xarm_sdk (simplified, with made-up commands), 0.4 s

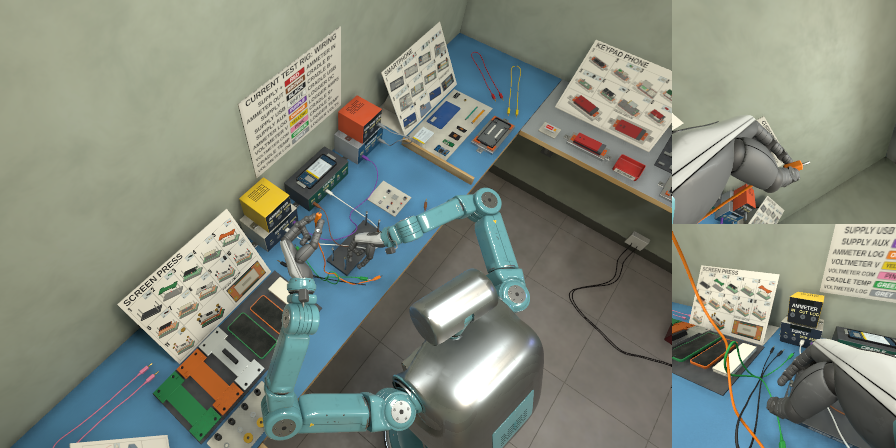R 555 11 141, -11 56 -82, 99 17 -1, 11, tips 15 29 124, 16 65 126, 7 44 75. L 528 175 586, 16 -92 34, -98 -18 0, 0, tips 16 -35 125, 16 -57 125, 7 -45 62. Base. Camera 65 501 1474, 41 -34 -85, -65 -76 -1
right.set_servo_cartesian([554.8, 11.1, 141.4, -179.4, -35.0, 99.5])
right.set_gripper_position(95)
right.move_thumb(15.0, 28.6, 124.1)
right.move_index(15.5, 65.1, 125.6)
right.move_middle(6.6, 43.5, 74.5)
left.set_servo_cartesian([528.2, 174.6, 586.3, -0.2, -69.9, 100.3])
left.set_gripper_position(4)
left.move_thumb(16.3, -35.5, 124.5)
left.move_index(16.2, -56.8, 125.4)
left.move_middle(6.6, -45.0, 62.4)
base.move(0.0, 0.0, 0.0)

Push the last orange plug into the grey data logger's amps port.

right.set_servo_cartesian([555.4, 13.4, 140.5, -179.7, -35.3, 99.6])
right.move_thumb(15.2, 28.5, 124.1)
right.move_index(15.4, 65.0, 125.6)
right.move_middle(6.6, 43.5, 74.7)
left.set_servo_cartesian([527.0, 174.9, 589.5, -0.5, -69.8, 100.4])
left.set_gripper_position(0)
left.move_thumb(17.4, -43.9, 122.2)
left.move_index(17.5, -48.1, 122.5)
left.move_middle(6.6, -45.1, 62.4)
